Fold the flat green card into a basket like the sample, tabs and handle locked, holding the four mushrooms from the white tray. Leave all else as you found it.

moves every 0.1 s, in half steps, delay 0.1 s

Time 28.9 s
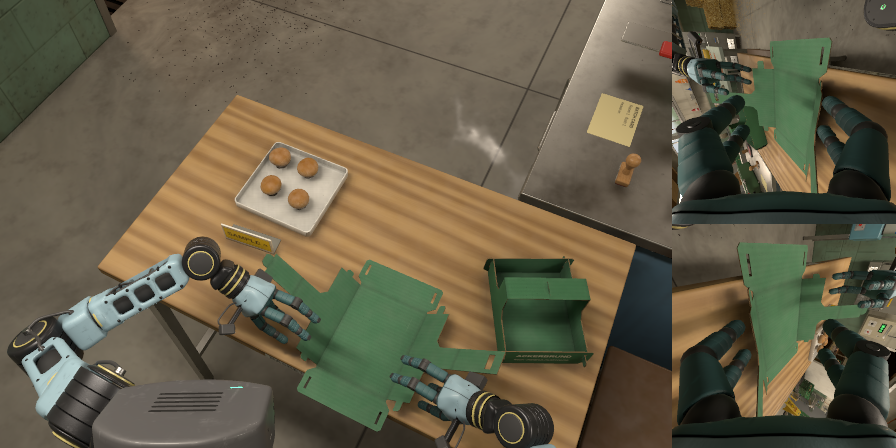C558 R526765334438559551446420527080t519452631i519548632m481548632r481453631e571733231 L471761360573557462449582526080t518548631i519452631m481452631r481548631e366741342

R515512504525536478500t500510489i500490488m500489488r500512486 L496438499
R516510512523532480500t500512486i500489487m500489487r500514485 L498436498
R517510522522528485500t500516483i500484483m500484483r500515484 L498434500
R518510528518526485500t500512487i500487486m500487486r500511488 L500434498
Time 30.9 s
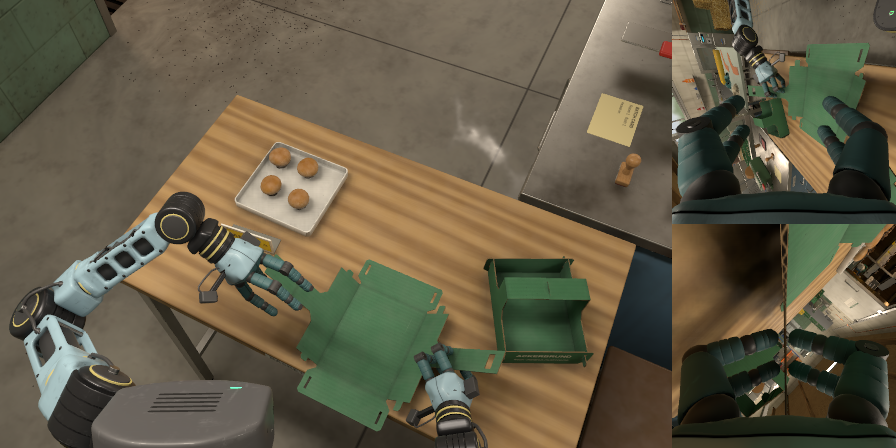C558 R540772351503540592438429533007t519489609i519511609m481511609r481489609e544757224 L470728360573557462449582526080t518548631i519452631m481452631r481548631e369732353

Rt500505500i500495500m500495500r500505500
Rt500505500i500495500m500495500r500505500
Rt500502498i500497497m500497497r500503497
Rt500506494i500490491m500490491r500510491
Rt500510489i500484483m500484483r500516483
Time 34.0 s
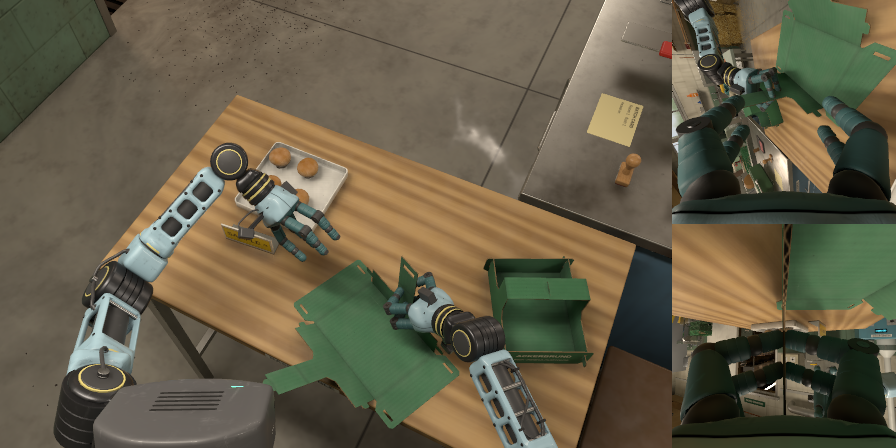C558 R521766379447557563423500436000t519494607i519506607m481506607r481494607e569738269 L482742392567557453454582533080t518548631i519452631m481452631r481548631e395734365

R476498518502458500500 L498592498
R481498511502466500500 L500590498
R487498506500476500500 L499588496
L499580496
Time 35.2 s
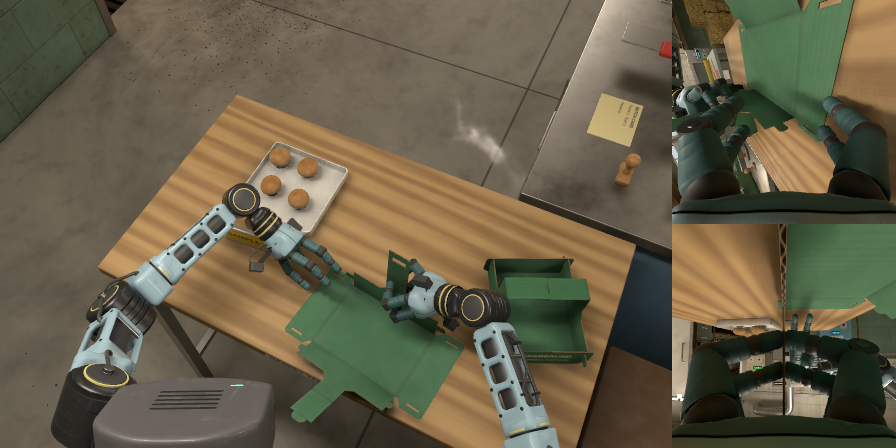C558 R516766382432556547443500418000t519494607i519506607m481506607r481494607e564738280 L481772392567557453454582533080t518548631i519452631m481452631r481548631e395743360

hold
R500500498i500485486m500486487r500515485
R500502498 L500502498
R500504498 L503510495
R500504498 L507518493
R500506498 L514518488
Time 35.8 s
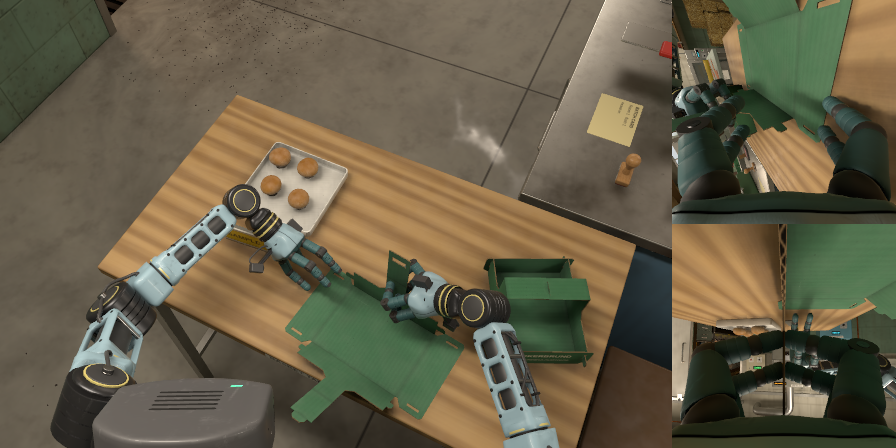C558 R516766382432556548443500418000t519494607i519506607m481506607r481494607e564738280 L482773392567557453454582533080t518548631i519452631m481452631r481548631e395743359

L518510487
L516500488
L511490492
L511480492
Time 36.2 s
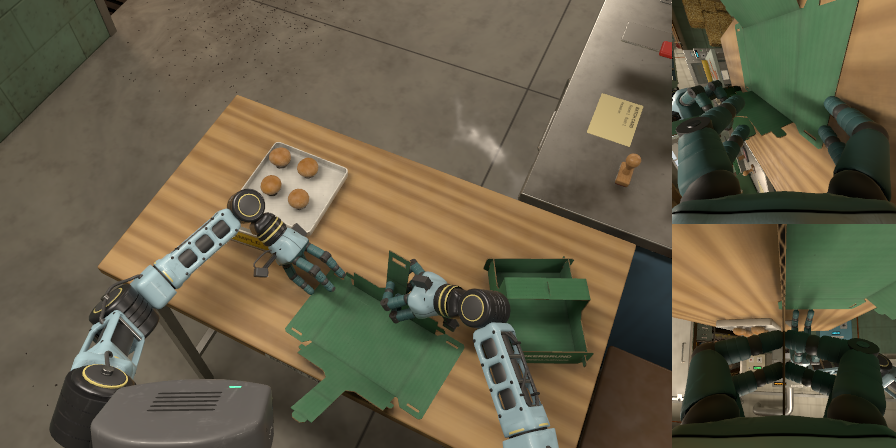C558 R516766382433557548442500418000t519494607i519506607m481506607r481494607e564738280 L483775391567557453453582533082t518550631i519452631m481452631r481550631e396744359

L511470492r500497500
L513464490t500496500r500496501
L516462488t500495500r500495501
L520464485t500494500r500494501
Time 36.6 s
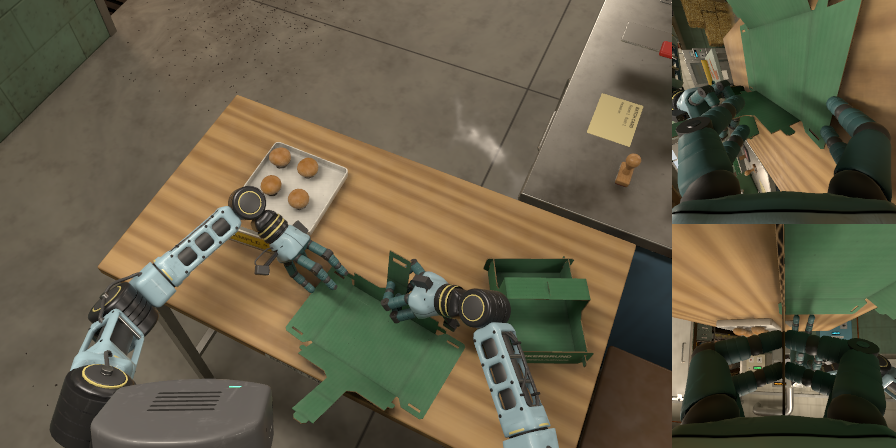C558 R516766382433557548443500418000t519494607i519506607m481506607r481494607e564738280 L485770390567558453452581533084t519552631i519452631m481452631r481552630e396744359

L522466485t500494501
L522474485t500494501r500493501
L520480487t500494501r500493501
L509486495r500494501
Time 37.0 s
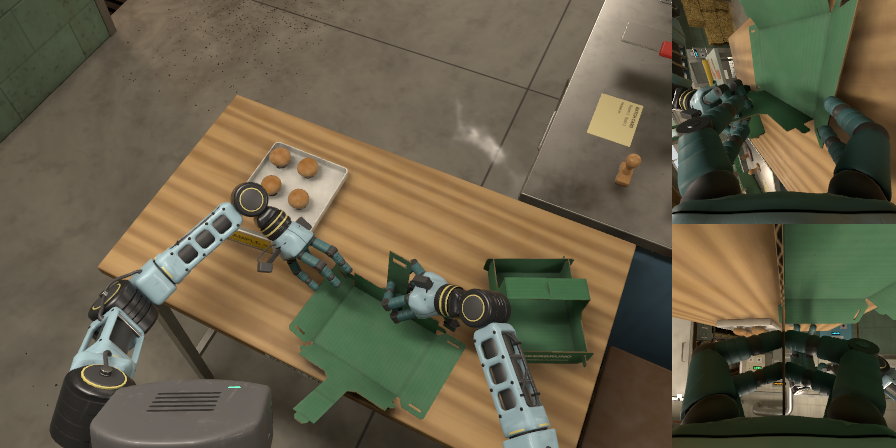C558 R517766382433557548443501418000t519494607i519506607m481506607r481494607e564738280 L487765388567559454452581534080t519548631i519452631m481452631r481549631e396743360

L494490501495500497500t500503501i500495500m500495500r500501501
L474492504492496499500t500513501i500488500m500488500r500512501
L458492502486488502500t500514500r500514500
L456494492473476508500t500510499
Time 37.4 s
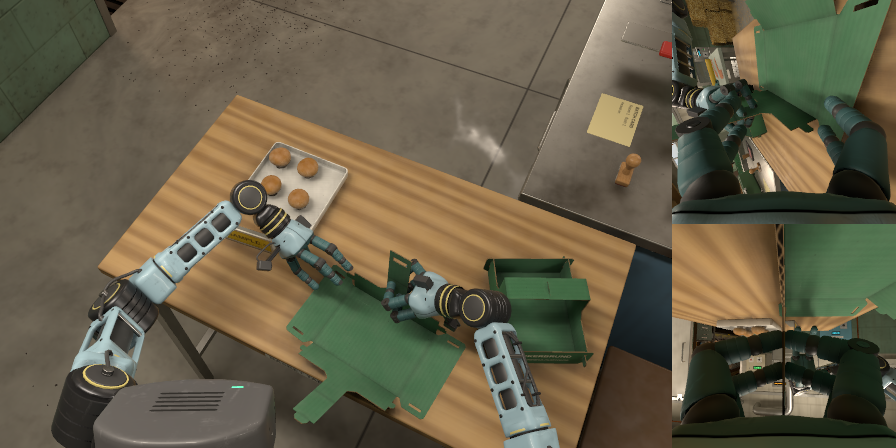C558 R517766382433556548443500418000t519494607i519506607m481506607r481494607e564738280 L486763389567557453452582531091t519553632i519445631m481445631r481552632e396742360

L461496485459464512500r500506499
L467500481450456515500
L469502478448454516500t500501500
L469502478446452516500e441498468
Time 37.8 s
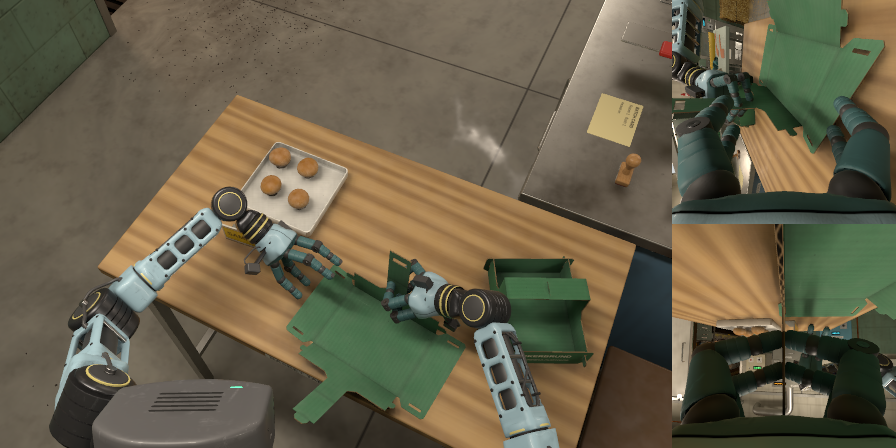C558 R517766382433556548443500418000t519494607i519506607m481506607r481494607e564738280 L479763387573552455443582501103t519559631i519440631m481440631r481559631e388743357

L468502476446452516500
L470502476446452516500
L472506476446452516500
Rm500486488r500515487 L476512477448452516500
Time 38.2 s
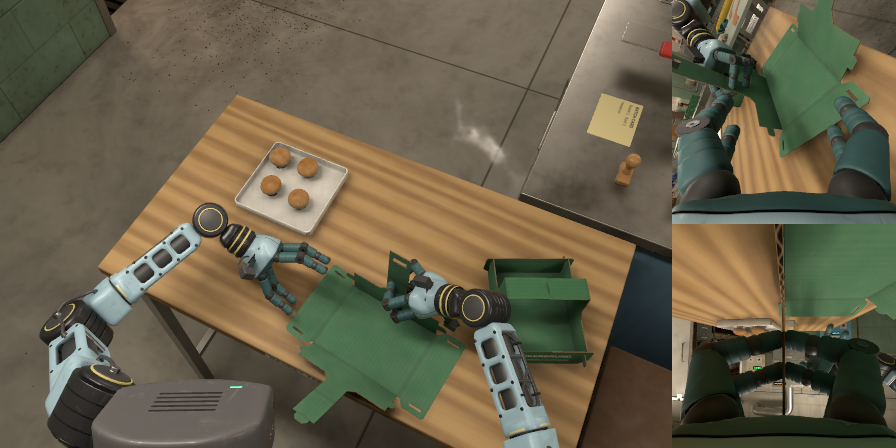C558 R517766382433556548443500418000t519494607i519506607m481506607r481494607e564738280 L474763383580546462441570460104t519560631i519440631m481440631r481560631e377743351

L482518476448454516500
L484522474446454516500
L486522474446452516500
L486524474446452516500
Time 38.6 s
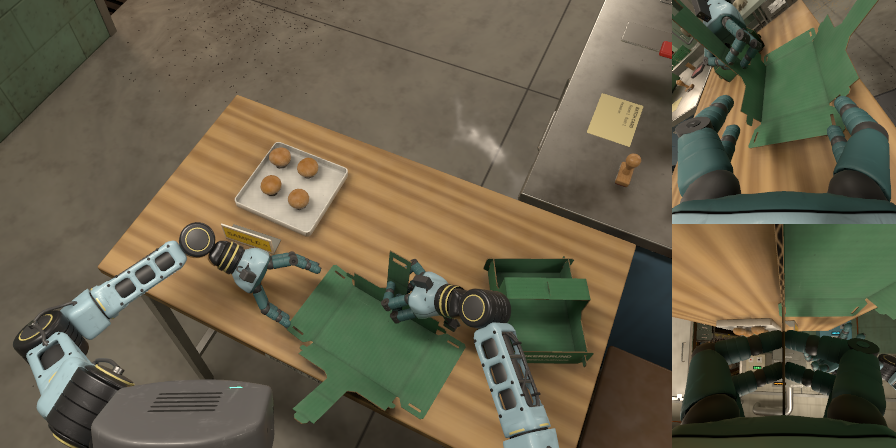C558 R517766382433556548443500418000t519494607i519506607m481506607r481494607e564738280 L471766380585544471451546426104t519560631i519440631m481440631r481560631e368741345

L486524474448452516500
L486524474448452516500
L486524474448452516500e462456489
L486524474448454516500
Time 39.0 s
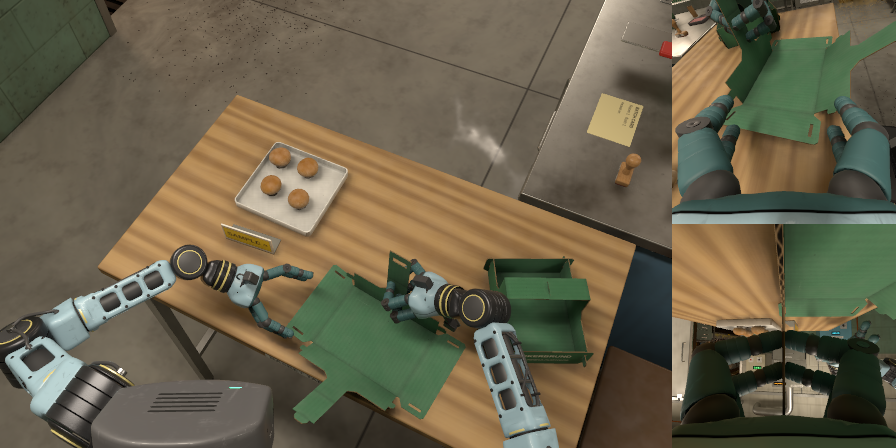C558 R517766382433556548443500418000t519494607i519506607m481506607r481494607e564738280 L469770376587545482472516405104t519560631i519440631m481440631r481560631e361736341

L486526474450456515500
L488534475463468511500
L489540479479480507500
L492532487
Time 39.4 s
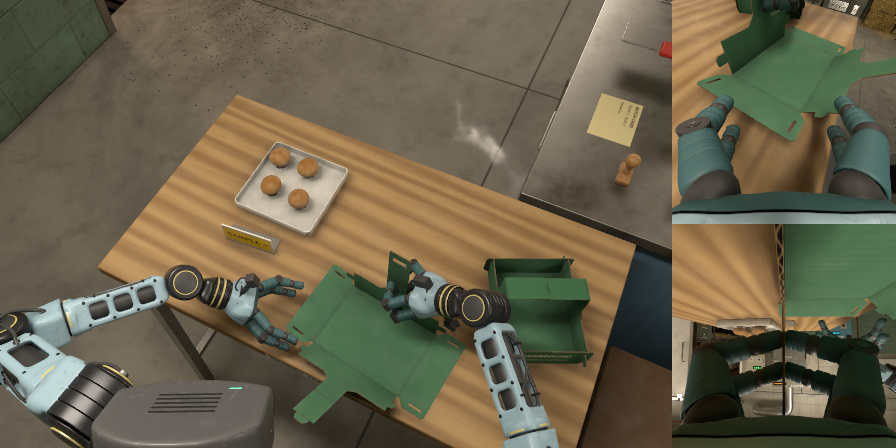C558 R517766382433556548443500418000t519494607i519506607m481506607r481494607e564738280 L467775372587549490495489401104t519560631i519440631m481440631r481560631e356729340

hold
hold
hold
hold
L508500497
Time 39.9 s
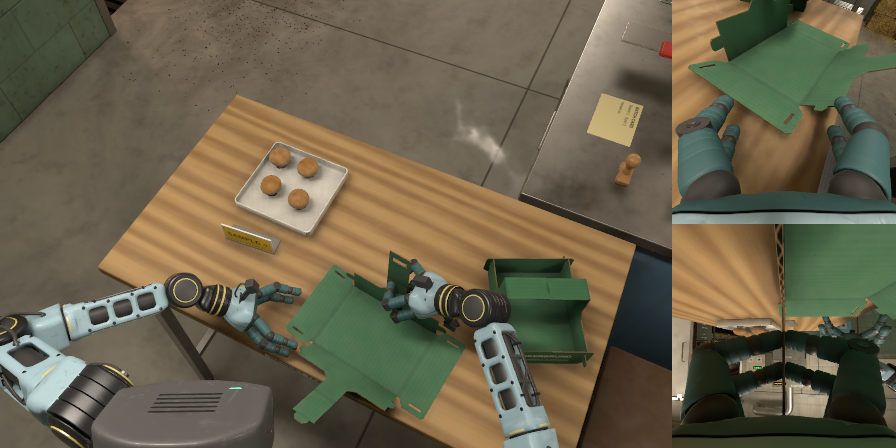C558 R517766382433556548443500418000t519494607i519506607m481506607r481494607e564738280 L466779371586549491497487401104t519560631i519440631m481440631r481560631e355729339

L517498493
L523498491
R498506500498500502500 L525498490500498500500
L526500486
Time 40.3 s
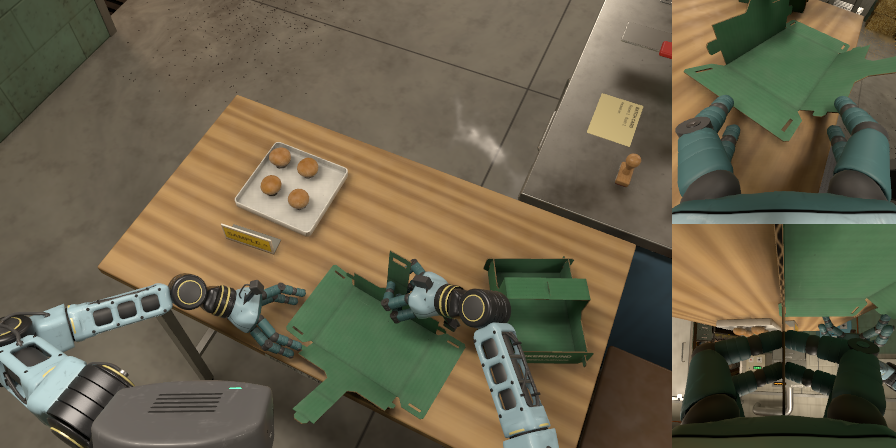C558 R517766382433556548443500418000t519494607i519506607m481506607r481494607e564738280 L469778370586550491497487401104t519560631i519440631m481440631r481560631e356730339

L530498484
L527494480508502499500
R498508498 L525490480518504499500
L521484481530508498500
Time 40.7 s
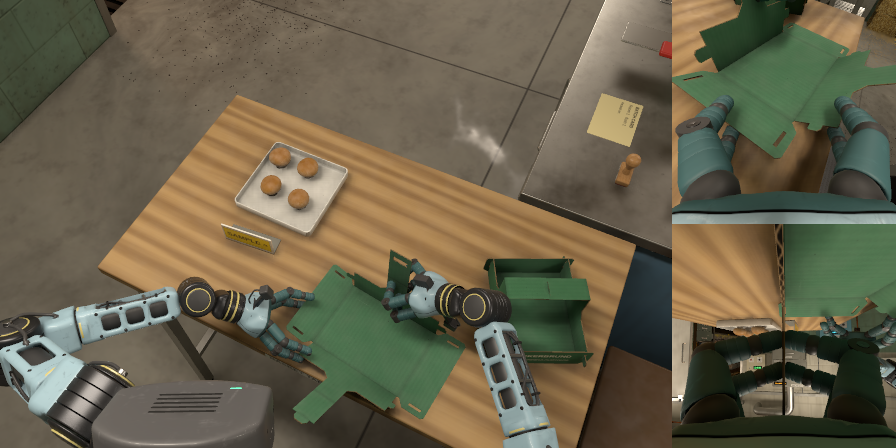C558 R517766383432556547443499418000t519494607i519506607m481506607r481494607e564738281 L473778367587550492497489401104t519560631i519440631m481440631r481560631e358733340

L519482481536510499500
L522480483532510497500m500501500
L524480486524510499500
L526478500504508499500
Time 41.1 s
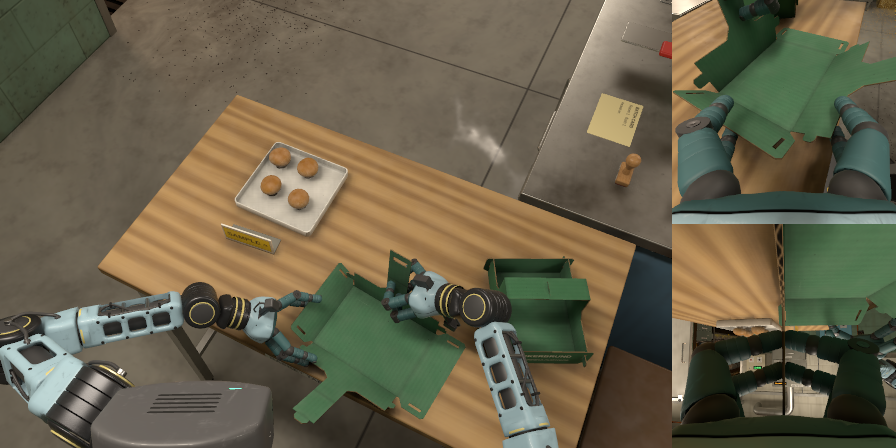C558 R517766383432556547443500418000t519494607i519506607m481506607r481494607e564738281 L477775365587550497492508401104t519560631i519440631m481440631r481560631e358732341

L525480517486506502500
L524482529474504502500
L523484533474502502500
L523490531482500501500
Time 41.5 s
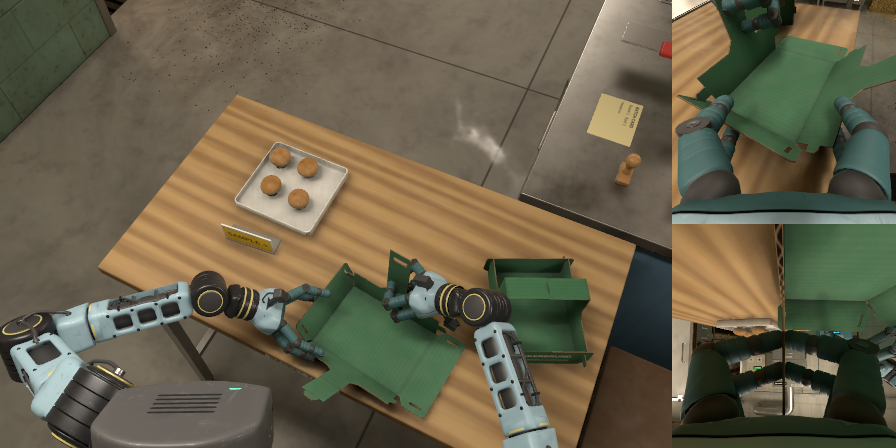C558 R517766383432556547443500418000t519494607i519506607m481506607r481494607e564738281 L481772367586550491489501401104t519560631i519440631m481440631r481561631e362736343

L522496529
L521502521500502500500
L518504515504504499500r500498501
L513504508506506499500r500497501
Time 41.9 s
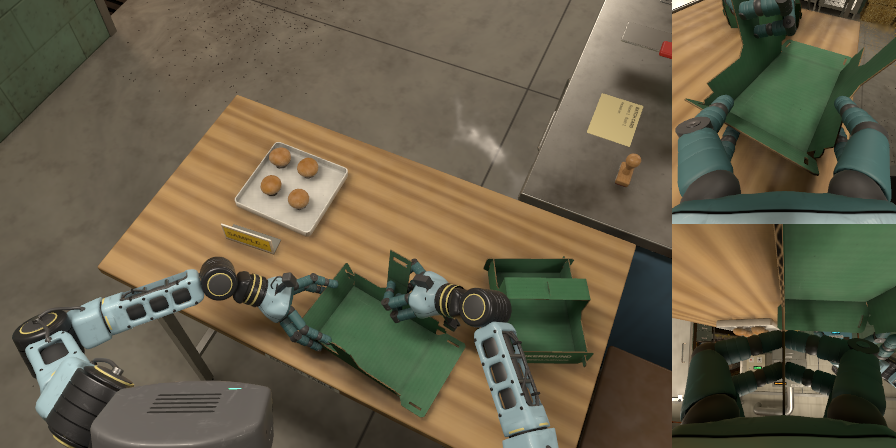C558 R517766383432556547443500418000t519494607i519506607m481506607r481494607e564738281 L484772372586550488488495401104t519560631i519440631m481440631r481562630e368740345

L509502505504506499500r500496501
Lm500499500r500495501
L504500499502502500500
Lr500494502
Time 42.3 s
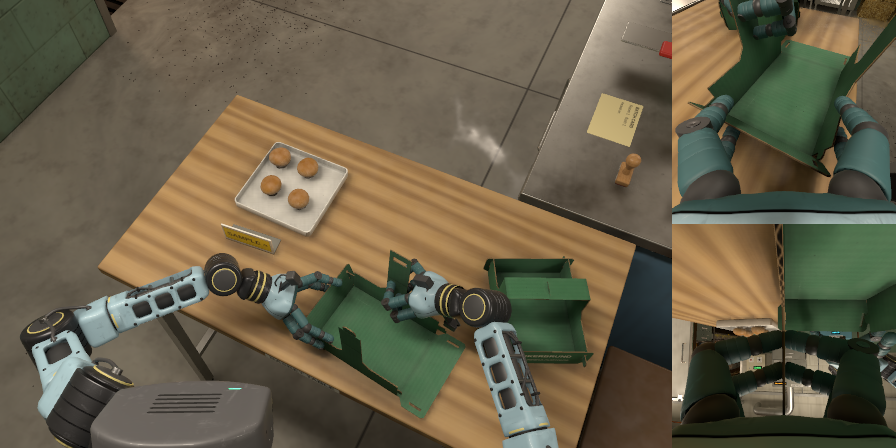C558 R517766383432556547443500418000t519494607i519506607m481506607r481494607e564738281 L485772372585550486485497401104t519560631i519440631m481440631r481562630e370741346

hold
Lm500500501r500494502
hold
hold
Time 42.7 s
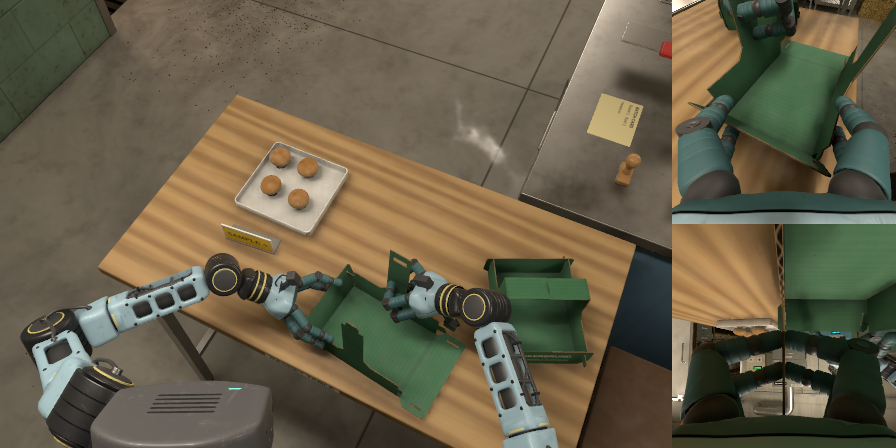C558 R517766383432556547443500418000t519494607i519506607m481506607r481494607e564739281 L486772372585550486485497401104t519560631i519440631m481439631r481561631e370742346

Lr500495501
Lm500501500
L504500499500504500500r500495501
L506500501500508500500
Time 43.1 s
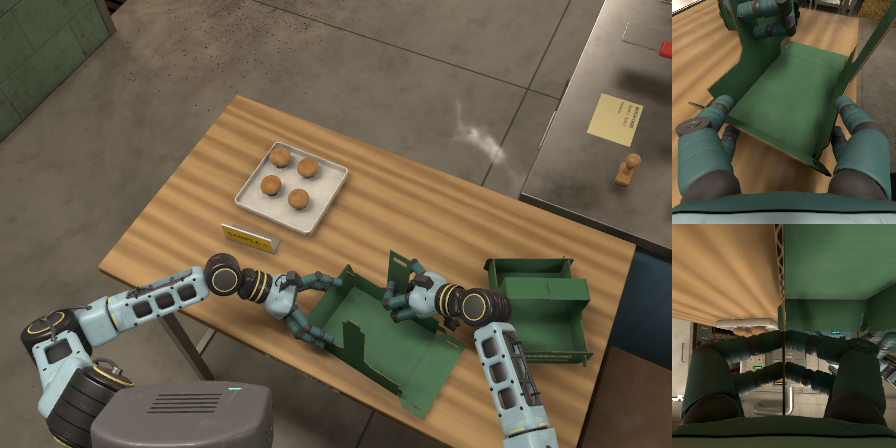C558 R517766383432556547443500418000t519494607i519506607m481506607r481494607e564739281 L486772372585550486485497401104t519560631i519440631m481439632r481560631e370742346

L508500501500512500500
L510502499502514500500
L510502497502516500500
L509502495502518500500m500501499
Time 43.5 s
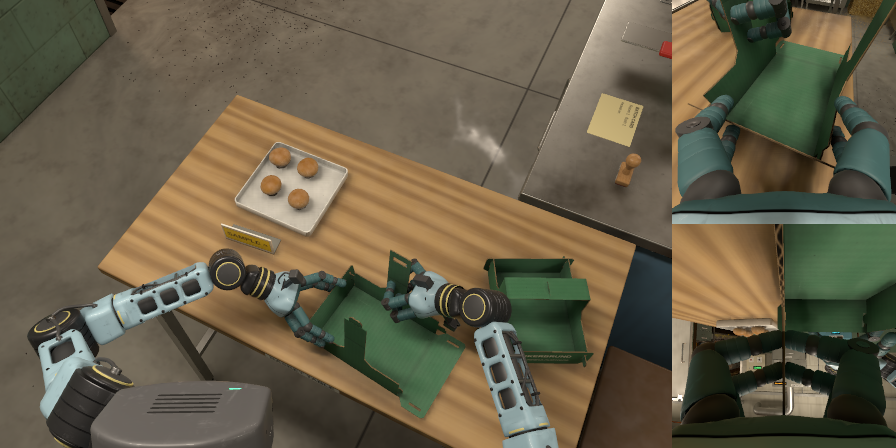C558 R517766383432556547443500418000t519494607i519506607m481506607r481494607e564738281 L487772372584550480479497402104t519560631i519440631m481440631r481560631e372743347

L507500493500518500500
L509500493500518498500
L509500491500518498500m500503501
L507498491500518498500m500505502
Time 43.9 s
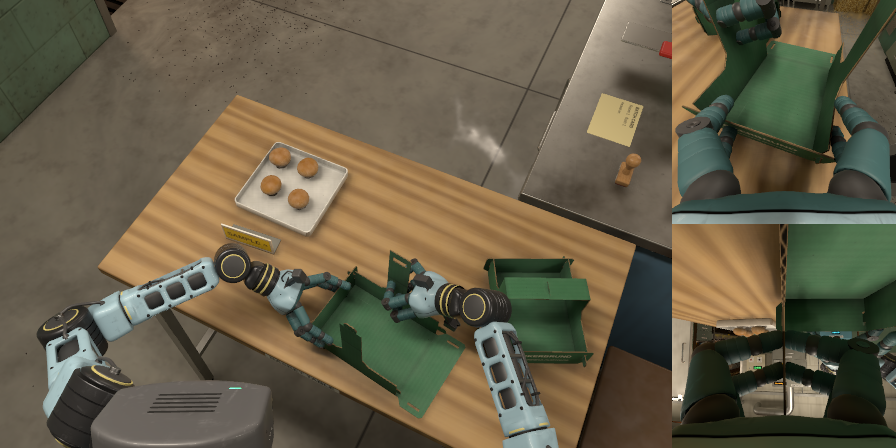C558 R517766383432556547443500418000t519494607i519506607m481506607r481494607e564738281 L488772372582550473470497405104t519560631i519440631m481436629r481558631e375744349

L507498491r500499501
Lm500508503
Lm500510504
Lm500511504r500499500
Lm500512504r500499500
Lm500514504r500501500
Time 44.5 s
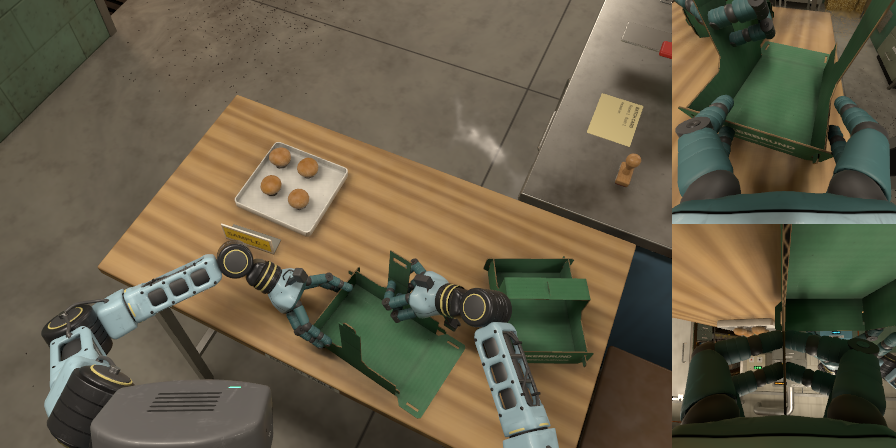C558 R517766383432556547442500418000t519494607i519506607m481506607r481494607e564739280 L488772371581550469466497406104t519560631i519440631m481435629r481559632e377744350

L503500493m500515505
R496506499 L499500496m500516505
R496504499 L494498499m500516505
R496502499 L484496502m500517505r500499500
Rt500504497i500492493m500492494r500508494 L477490505t500488500i500512500m500518502r500501500
R496500499t500500499i500500499m500500499r500500499 L473484508m500513500
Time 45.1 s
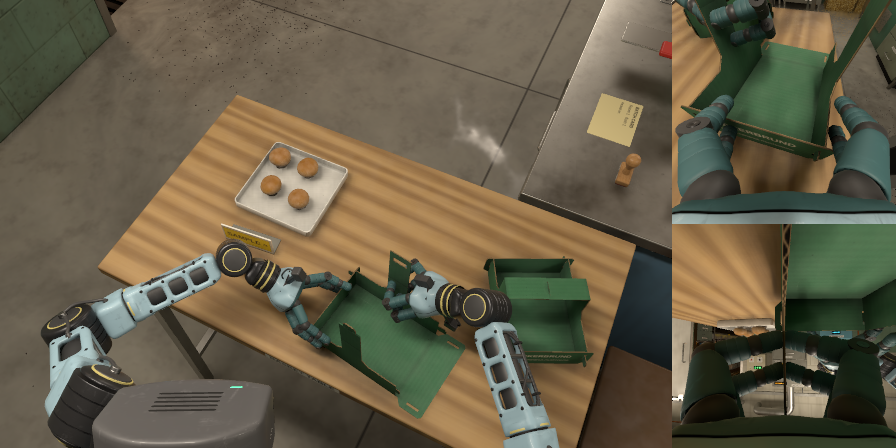C558 R517766383432556547442500418000t519494607i519506607m481506607r481494607e564738280 L487772372581550468465497406104t519560631i519440631m481438631r481561631e376744350

Rt500498500i500502500m500502500r500498500 L475470510500504500500t500489500i500511500m500508499
Rt500496500i500504500m500504500r500496500 L481452509t500490496i500511496m500507497
Rt500489500i500510500m500510500r500490500 L488440504t500489489i500511490m500510491
R499498496t500479504i500522504m500523504r500477504 L493440495500504498500t500485485i500514486m500511487
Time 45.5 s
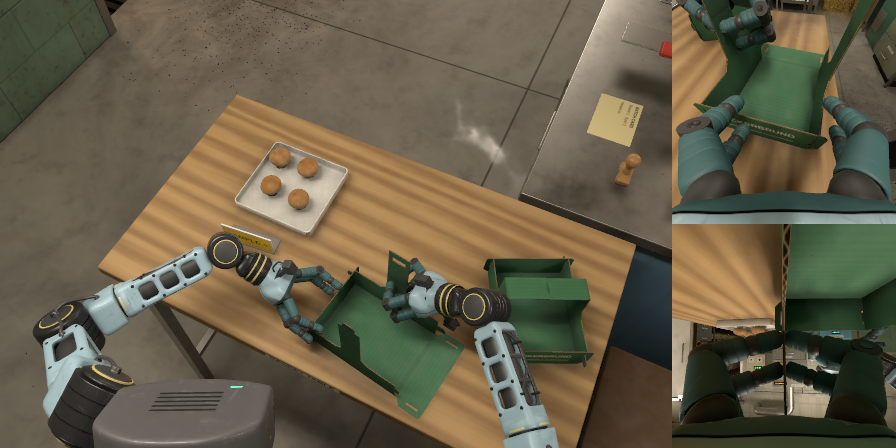C558 R516766383432556547443499418000t519492607i519508607m481508607r481492607e564739281 L483767373580550467463497407078t519547631i519452631m481452631r481562631e374742350

R507494493t500471515i500532518m500533518r500468518 L501452482501508496500t500485484i500516484m500516483
R516486486t500469523i500530522m500530522r500470522 L508470469501514492500t500489489i500513487m500513486
R527476478i500520518m500520518r500480518 L516486455500518488500t500501500i500501499m500502499r500494501
R538466472t500489510i500510509m500510509r500490509 L519494449500520486500t500494498i500510497m500510497r500476502e516514498
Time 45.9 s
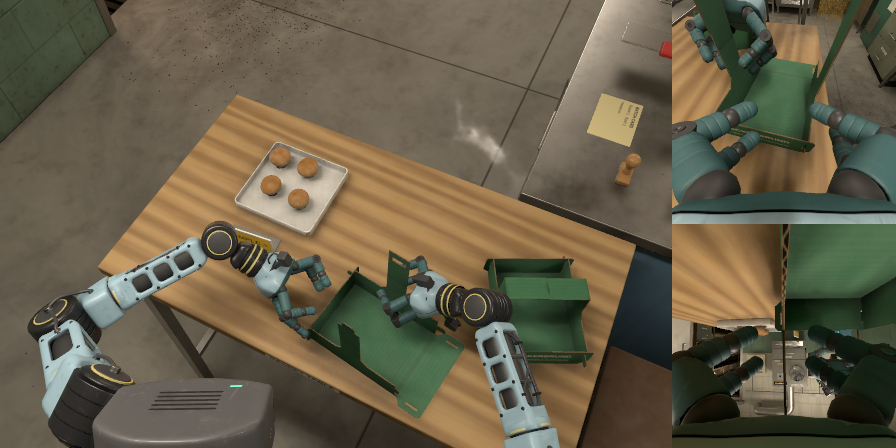C558 R517765382432556547443499418056t519463621i519535621m481536622r481465621e565738280 L482759371580548464460499408043t519529614i519470615m481469616r481562631e373740351

R546462467498500500500i500506504m500506504r500494504 L520500444500522486500t500498498i500502497m500503496r500491500
R547462463496502503500 L520500444500522488500t500497496m500503495r500492499
R542468457487510508500 L520502444500522488500m500500496r500495496
R534476455478518515500 L521502448500520488500r500492493
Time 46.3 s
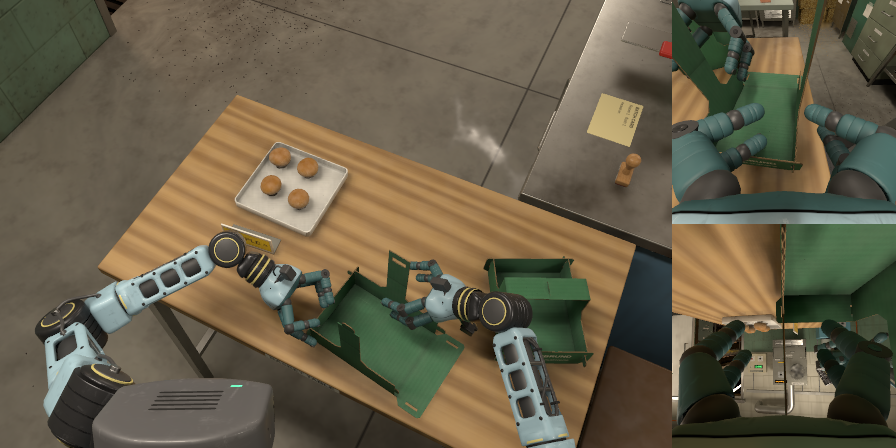C558 R524760377432556547442498418079t519452631i519547631m481547631r481453631e568736275 L486758363578542454449502414035t519526612i519474612m481474613r481549632e376742351

R525484452469528523500 L522504456499514490500r500489488
R519490451462532528500 L521506467499510494500r500484483
R517492449458536530500e523482452 L521508475r500486485
R515494447456536531500 L521510479t500499499i500502499m500501499r500490492
